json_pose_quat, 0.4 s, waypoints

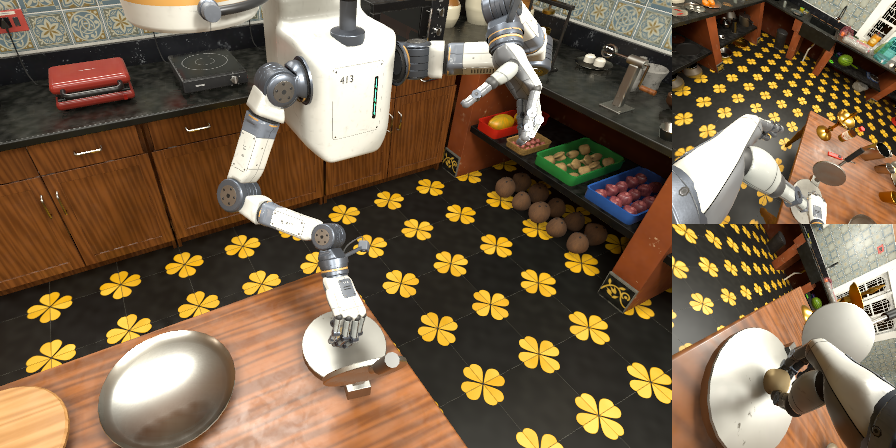R 448 -216 46, 15 -34 -93, 98 19 9, 21, tips 15 27 124, 21 64 125, 4 62 126, -12 57 122, -28 59 109. L 446 85 501, 26 -74 -62, -78 -54 32, 96, tips 15 12 123, 21 -106 124, 4 -106 125, -13 -107 122, -28 -104 102. Camera 956 -499 867, -67 35 -65, 45 89 1
{"right": {"position": [0.448, -0.216, 0.046], "rotation": [0.168, 0.632, 0.752, -0.083], "gripper": 0.021, "thumb": [0.015, 0.027, 0.124], "index": [0.021, 0.064, 0.125], "middle": [0.004, 0.062, 0.126], "ring": [-0.012, 0.057, 0.122], "little": [-0.028, 0.059, 0.109]}, "left": {"position": [0.446, 0.085, 0.501], "rotation": [0.322, 0.826, -0.357, 0.294], "gripper": 0.096, "thumb": [0.015, 0.012, 0.123], "index": [0.021, -0.106, 0.124], "middle": [0.004, -0.106, 0.125], "ring": [-0.013, -0.107, 0.122], "little": [-0.028, -0.104, 0.102]}}

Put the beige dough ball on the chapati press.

{"right": {"position": [0.448, -0.217, 0.040], "rotation": [0.167, 0.631, 0.753, -0.083], "gripper": 0.017, "thumb": [0.015, 0.029, 0.124], "index": [0.021, 0.062, 0.125], "middle": [0.004, 0.062, 0.125], "little": [-0.028, 0.060, 0.109]}}
